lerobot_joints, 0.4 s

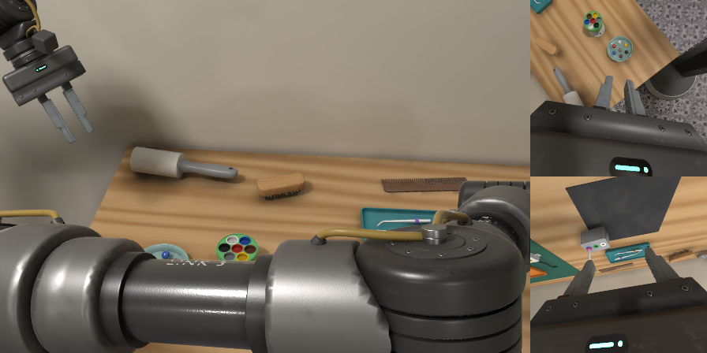R joints 42 111 -69 89 -29 25 83, 355 -752 113, 58 6 -82, -8 100 2, 84. L joints 113 -7 -104 73 -45 44 -131, 475 -174 226, -29 -47 -84, -64 74 -20, 21. Torso joints 717. Camera -222 -537 719, 77 7 -63, 9 -100 0
{"right_j1.pos": 42.2, "right_j2.pos": 110.6, "right_j3.pos": -69.1, "right_j4.pos": 88.6, "right_j5.pos": -28.8, "right_j6.pos": 25.2, "right_j7.pos": 83.2, "right_grip.pos": 76, "left_j1.pos": 112.6, "left_j2.pos": -7.4, "left_j3.pos": -103.9, "left_j4.pos": 73.4, "left_j5.pos": -45.3, "left_j6.pos": 43.9, "left_j7.pos": -131.2, "left_grip.pos": 19, "t1.pos": 716.6}

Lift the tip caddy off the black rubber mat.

{"right_j1.pos": 50.3, "right_j2.pos": 103.5, "right_j3.pos": -87.9, "right_j4.pos": 71.1, "right_j5.pos": -9.7, "right_j6.pos": 36.4, "right_j7.pos": 81.0, "right_grip.pos": 76, "left_j1.pos": 104.3, "left_j2.pos": -5.2, "left_j3.pos": -95.7, "left_j4.pos": 77.4, "left_j5.pos": -42.4, "left_j6.pos": 33.1, "left_j7.pos": -117.9, "left_grip.pos": 19, "t1.pos": 716.8}
